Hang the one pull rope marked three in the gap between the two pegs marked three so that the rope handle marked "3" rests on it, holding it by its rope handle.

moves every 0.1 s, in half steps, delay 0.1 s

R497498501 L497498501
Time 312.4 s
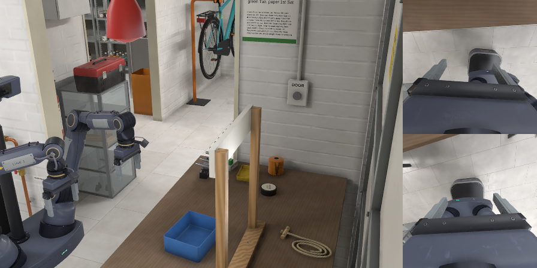C523 R369705579500600500450500413110e294662564 L419705641500600500450500413110e361663690

R497496501 L497496501
R497492501e500492500 L497490501e500492500
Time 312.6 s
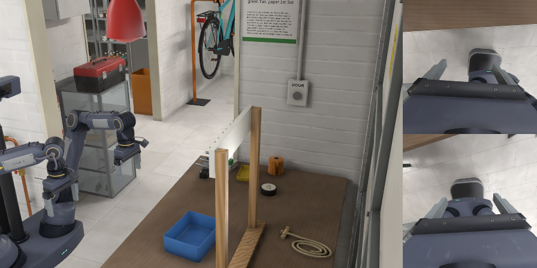C523 R369705580500600500450500413110e294662564 L419705641500600500450500413110e361663690

R498484499e500482500 L498482499e500482500
R498474499e500474500 L498474499e500474500
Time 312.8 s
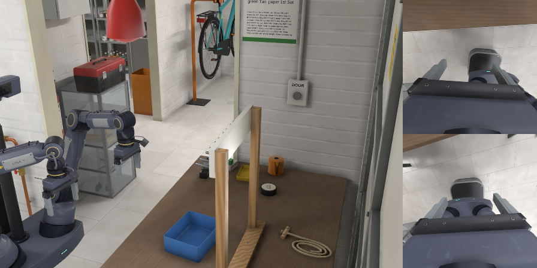C523 R369704579500600500450500413110e294660564 L419703641500600500450500413110e361662690

R498466499e500466500 L498466499e500466500
R497458501e500460500 L497458501e500460500
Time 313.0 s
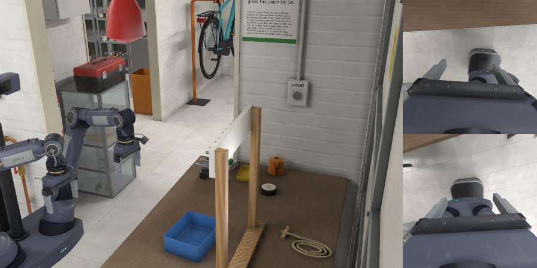C523 R369700579500600500450500413110e294657564 L419700641500600500450500413110e361658690

R497452501e502456501 L497452501e501456498
R499446502e504456502 L497446501e503456499
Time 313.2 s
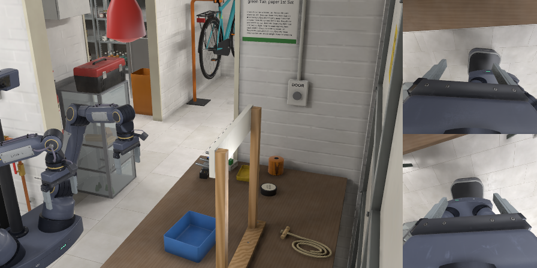C523 R369695579500600500450500413110e294652565 L419695641500600500450500413110e361654690

R500446500e504456500 L498446499e503456497
R498452499e503456499 L500452500e501456498
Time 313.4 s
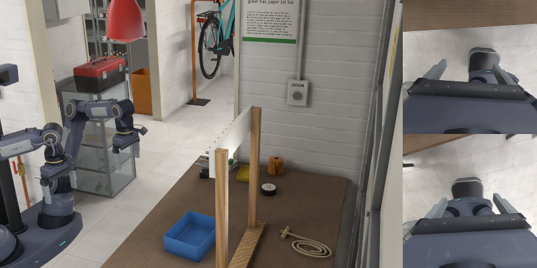C523 R369690580500600500450500413110e294648565 L419689641500600500450500413110e361649690

R496456498e500456500 L498456499e501456498
R497458501e500458500 L497456501e500458500
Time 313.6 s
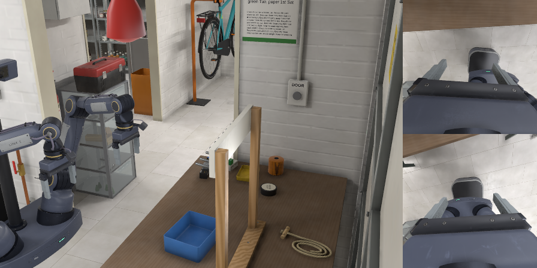C523 R369685579500600500450500413110e294643565 L419685641500600500450500413110e361645690

R497456501e500458500 L497454501e500458500
R497456501e500456500 L497456501e500456500
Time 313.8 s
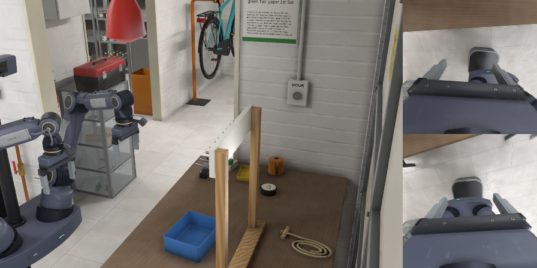C523 R369680579500600500450500413110e294639565 L419680641500600500450500413110e361640690

R497456501e500456500 L498456499e500456500
R497454501e502456501 L498454499e501456498
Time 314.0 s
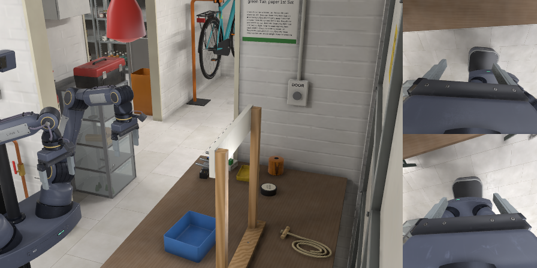C523 R369676580500600500450500413110e294634565 L419676641500600500450500413110e361636690

R498454499e500456500 L497454501e500456500
R498458499e500456500 L497458501e500456500
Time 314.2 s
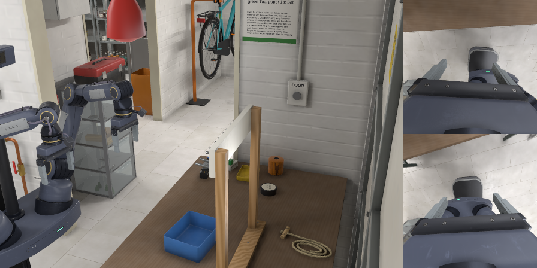C523 R369670579500600500450500413110e294629565 L419670641500600500450500413110e361631690

R498456499e501456498 L497456501e502456501
R497452501e502456501 L498452499e503456499
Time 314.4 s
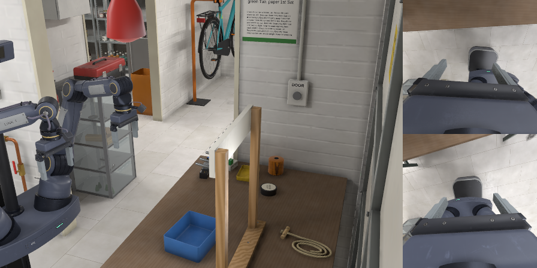C523 R369667579500600500450500413110e294625565 L419667641500600500450500413110e361626690

R497456501e502458501 L497454501e501458498
R497458501e500458500 L497458501e500458500
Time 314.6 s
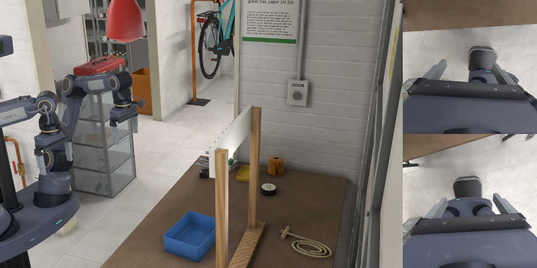C523 R369662580500600500450500413110e294620565 L419662641500600500450500413110e361622690

R498456499e501458498 L497456501e500458500
R497456501e500456500 L498456499e500456500
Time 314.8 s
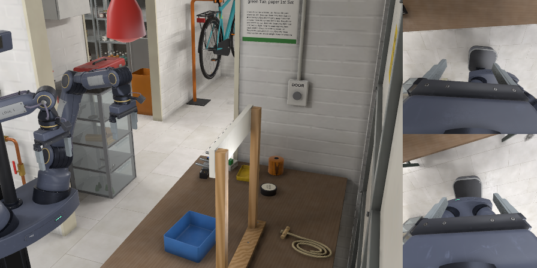C523 R369658579500600500450500413110e294616565 L419658641500600500450500413110e361617690

R497456501e500456500 L498454499e501456498
R497456501e500458500 L497456501e501458498
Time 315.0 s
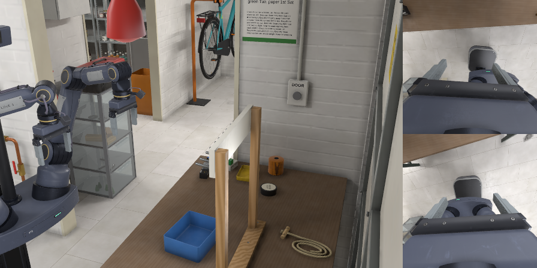C523 R369653580500600500450500413110e294611565 L419653641500600500450500413110e361613690

R498454499e502458501 L497454501e500458500
R497458501e500458500 L497458501e500458500
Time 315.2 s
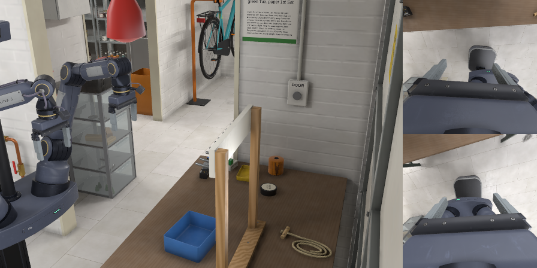C523 R369647579500600500450500413110e294607565 L419647641500600500450500413110e361608690

R497458501e500456500 L497458501e500456500
R497458501e500456500 L498456499e500456500
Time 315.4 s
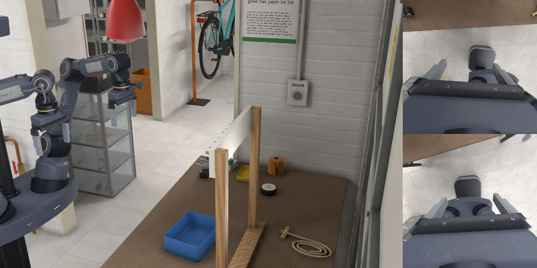C523 R369644580500600500450500413110e294602565 L419644641500600500450500413110e361604690

R498454499e500456500 L498454499e503456499
R498454499e501456498 L497454501e502456501
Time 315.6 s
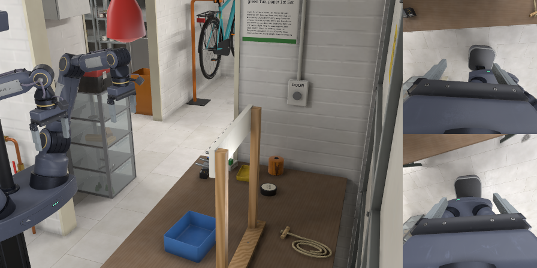C523 R369640580500600500450500413110e294598565 L419639641500600500450500413110e361599690

R498454499e501456498 L497456501e500456500
R497458501e500458500 L497458501e500458500
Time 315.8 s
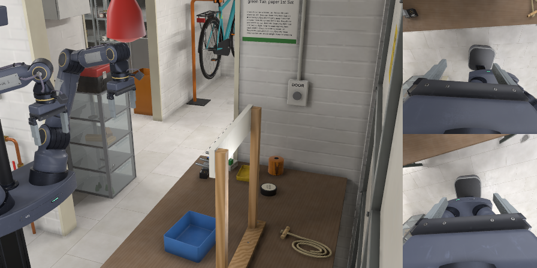C523 R369634579500600500450500413110e294593564 L419634641500600500450500413110e361595690

R497460501e500456500 L498460499e500456500
R497470501e498458499 L497468501e499458502
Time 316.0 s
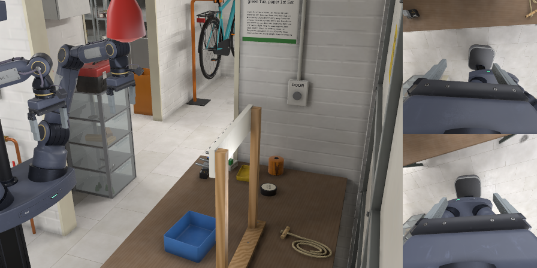C523 R369630579500600500450500413110e294588565 L419630641500600500450500413110e361590690

R497478501e498470499 L497478501e499470502
R497486501e500484500 L496486500e500484500
